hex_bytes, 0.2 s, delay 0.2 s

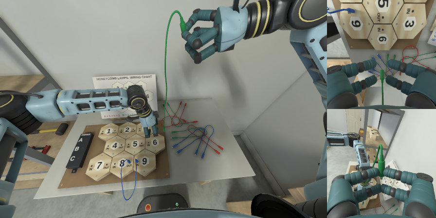R 42 91 308, -93 30 21, 12 -30 95, 5, tips 19 -10 108, 19 11 108, -19 4 107, -19 -6 107. L -46 471 289, 22 98 2, -8 0 100, 18, tips 19 18 107, 19 -16 106, -19 -16 106, -19 16 106. Base. Head -5 48. Camera 670, 0 74 67, 100 0 0

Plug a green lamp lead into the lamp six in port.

800800800800800800FFF8008008008008008008008008008008008007F67F880D800800800C9F800800800800800800800800800800800800800800800800800
